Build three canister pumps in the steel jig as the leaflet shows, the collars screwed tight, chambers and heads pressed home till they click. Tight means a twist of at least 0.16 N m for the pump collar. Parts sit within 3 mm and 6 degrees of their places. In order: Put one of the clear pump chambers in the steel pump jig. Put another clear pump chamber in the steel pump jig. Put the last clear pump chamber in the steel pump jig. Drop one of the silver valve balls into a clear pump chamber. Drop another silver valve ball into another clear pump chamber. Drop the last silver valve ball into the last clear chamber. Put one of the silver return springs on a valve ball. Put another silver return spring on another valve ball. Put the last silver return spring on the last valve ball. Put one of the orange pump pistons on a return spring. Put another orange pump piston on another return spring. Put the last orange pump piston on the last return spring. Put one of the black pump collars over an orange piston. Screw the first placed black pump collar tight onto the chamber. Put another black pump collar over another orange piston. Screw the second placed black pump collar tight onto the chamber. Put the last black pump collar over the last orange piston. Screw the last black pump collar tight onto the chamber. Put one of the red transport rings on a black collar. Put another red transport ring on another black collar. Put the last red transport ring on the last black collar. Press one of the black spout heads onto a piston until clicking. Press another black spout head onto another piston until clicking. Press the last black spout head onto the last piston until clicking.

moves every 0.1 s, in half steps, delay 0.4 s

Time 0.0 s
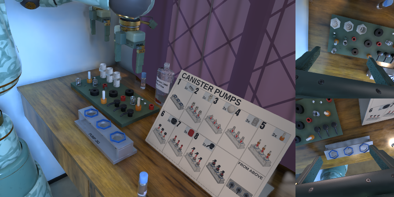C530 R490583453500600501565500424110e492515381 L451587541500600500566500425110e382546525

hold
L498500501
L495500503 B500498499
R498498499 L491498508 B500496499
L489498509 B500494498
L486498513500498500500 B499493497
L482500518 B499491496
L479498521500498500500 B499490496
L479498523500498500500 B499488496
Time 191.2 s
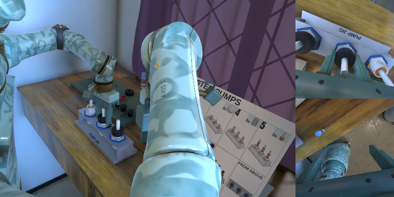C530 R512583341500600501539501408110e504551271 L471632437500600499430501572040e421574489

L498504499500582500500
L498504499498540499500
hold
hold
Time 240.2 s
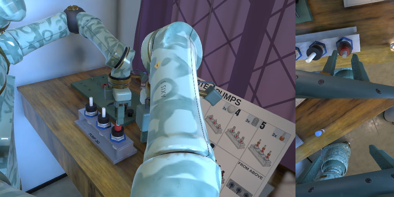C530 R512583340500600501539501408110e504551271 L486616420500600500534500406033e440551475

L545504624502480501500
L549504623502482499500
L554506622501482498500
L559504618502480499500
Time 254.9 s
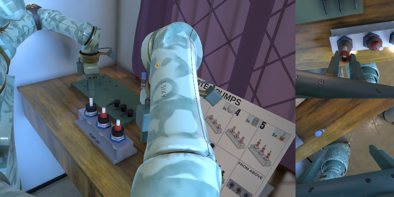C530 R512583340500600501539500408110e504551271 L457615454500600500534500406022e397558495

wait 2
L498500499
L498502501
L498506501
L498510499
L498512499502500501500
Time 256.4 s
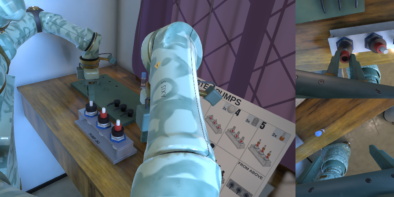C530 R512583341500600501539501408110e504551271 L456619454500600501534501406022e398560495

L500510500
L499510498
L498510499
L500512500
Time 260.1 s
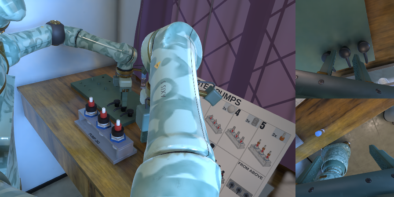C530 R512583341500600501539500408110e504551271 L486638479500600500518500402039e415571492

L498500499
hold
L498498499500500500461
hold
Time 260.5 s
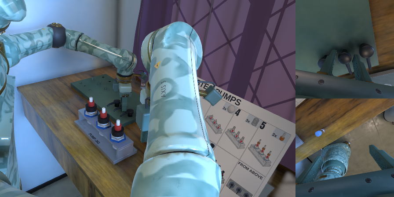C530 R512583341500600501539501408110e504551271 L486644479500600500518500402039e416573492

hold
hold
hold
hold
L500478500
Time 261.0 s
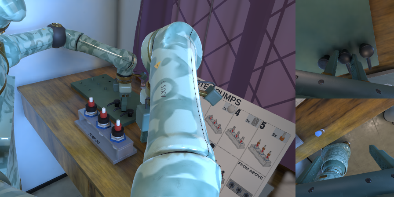C530 R512583341500600501539501408110e504551271 L486644479500600500518500402028e416573492

L500452500
L498426499
L498412493
L496410465
L493416431
L492428400
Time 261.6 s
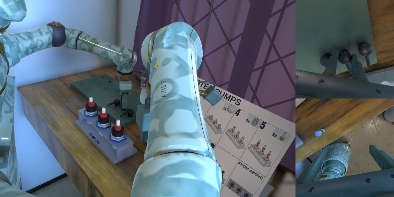C530 R512583341500600501539500408110e504551271 L486639479500600500518500402028e415571492

L491442381499502502500
L492454371
L497460368
L505468364
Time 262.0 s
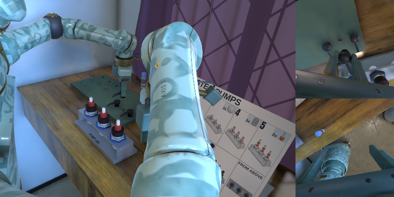C530 R512583341500600501539500408110e504551271 L485620470501600500518500402028e416561491

L512478366498502501500
L514498375
L512514395
L507520435
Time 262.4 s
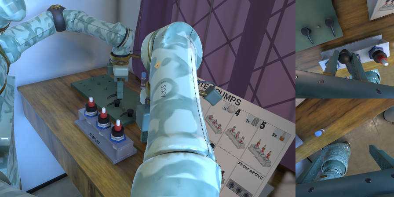C530 R512583341500600501539500408110e504551272 L483611448500600501517500402028e423554487

L503516476
L499508496
hold
L501500498
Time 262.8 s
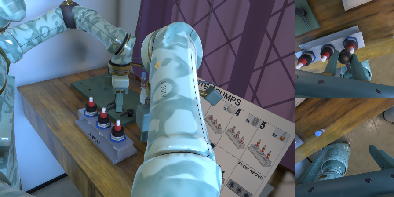C530 R512583340500600501539500408110e504551272 L486611421499600500516500401028e439549475

hold
hold
L498504499502500499500
L498508499
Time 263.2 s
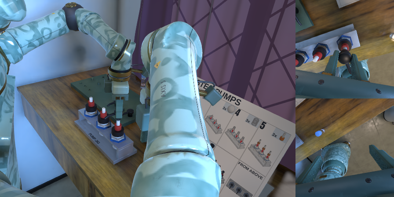C530 R512583341500600501539500408110e504551272 L486612420500600499516499401028e440550475

L498510499
L498510499
L498510499
L498510499
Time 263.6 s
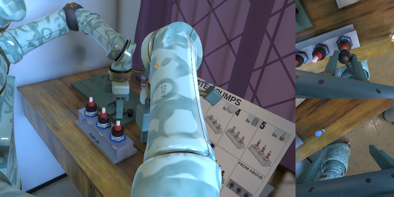C530 R512583341500600501539501408110e504551271 L486613420500600500516500401028e440550475

L498508499
hold
L500502500
hold
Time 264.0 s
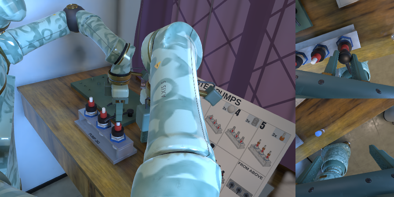C530 R512583341500600501539501408110e504551271 L486615420500600500517500401028e440551475

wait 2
L498506499
L500510500
L500514500
L500514500
L500518500
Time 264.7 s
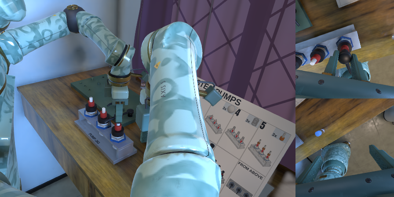C530 R512583340500600501539501408110e504551271 L486616420500600501517500401028e440552475

L500522500
L500524500
L498522499
L498526499
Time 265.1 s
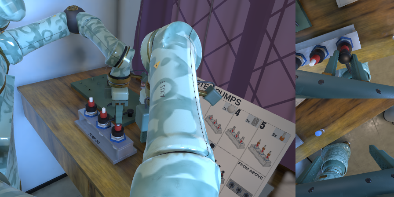C530 R512583340500600501539501408110e504551271 L486617420500600501516501401028e441552475

L502500501
L501500502
hold
L498502499
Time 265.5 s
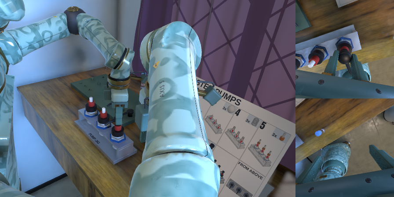C530 R512583340501600501539501408110e504551271 L486618419501600501516501401028e441553475

hold
hold
L500500500
hold
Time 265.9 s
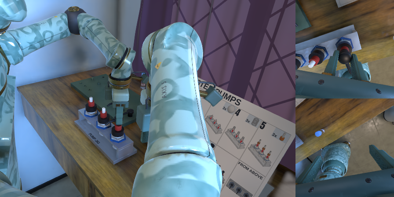C530 R512583340500600501539501408110e504551271 L486618420500600500516500401028e441553475

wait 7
L500500500500500500512
hold
hold
L498498499
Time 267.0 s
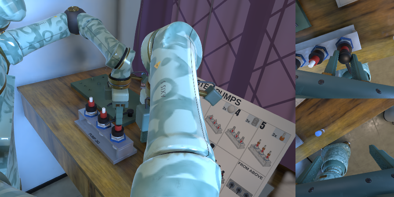C530 R512583341500600501539501408110e504551271 L486618420500600501516500401028e441553475

L498494499
L498486499
L498474499
L498462499
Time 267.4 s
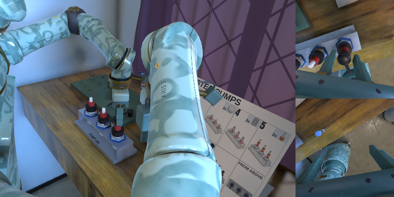C530 R512583341500600501539501408110e504551271 L486618420500600501516500401040e441553475

L499458516
L506464550500496500500
L511480584500492500500
L513504606500488500500
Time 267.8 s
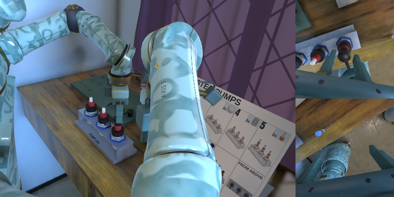C530 R512583341500600501539501408110e504551271 L486615419500600500516500401040e440551475

L515522613500488500500
L515532613500488500500
L513538610500488500500
L514546608500486500500
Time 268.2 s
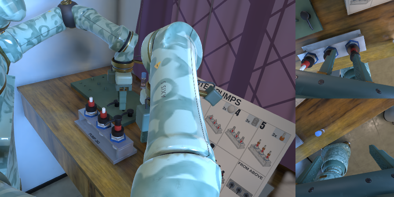C530 R512583340500600501539501408110e504551271 L488609432500600500520500402040e435549478

L512552600502486501500
L511560584
L508566559502496499500
L502566528
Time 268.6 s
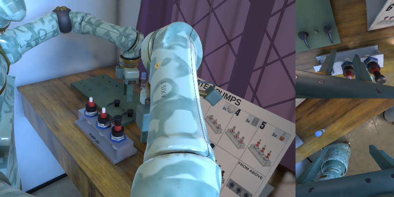C530 R512583341500600501539501408110e504551271 L491616455500600499529499404040e427556485

L500556506
L501540498
L501522498
hold
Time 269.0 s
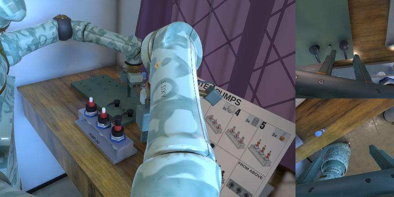C530 R512583341500600501539501408110e504551271 L494629470499600500534500406040e424564488

L499502498
hold
hold
L500502500
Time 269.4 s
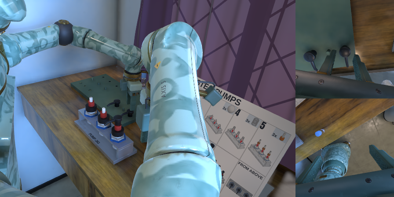C530 R512583341500600501539501408110e504551271 L494636471500600500534500406040e425569488

L498510499498500499500
L499524498
L498534499
L500530500
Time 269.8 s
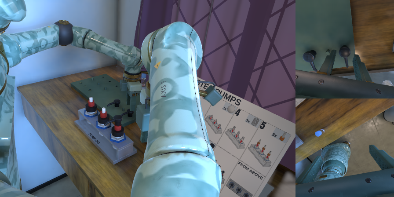C530 R512583341500600501539501408110e504551271 L494637470500600500534500406040e425569488

L500518500
hold
hold
hold
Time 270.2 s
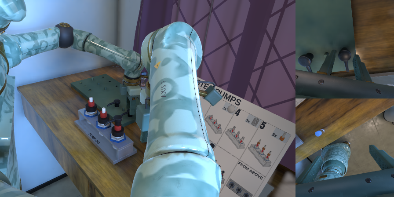C530 R512583341500600501539501408110e504551271 L494642470500600499534499406040e425571488

L498500499500500500460
hold
hold
hold
hold
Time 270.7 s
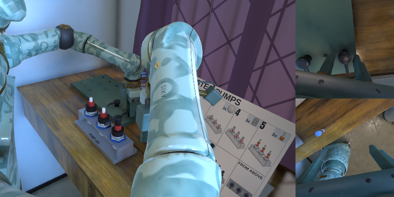C530 R512583341500600501539501408110e504551271 L494644470500600499534500406040e425573488

hold
L500482500
L500462500
L501442498
L499430498
L498424499
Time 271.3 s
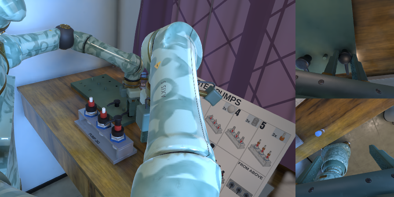C530 R512583341500600501539501408110e504551271 L494643470500600499534499406028e425572488

L497422497
L485424475
L469428451
L451438427502502501500
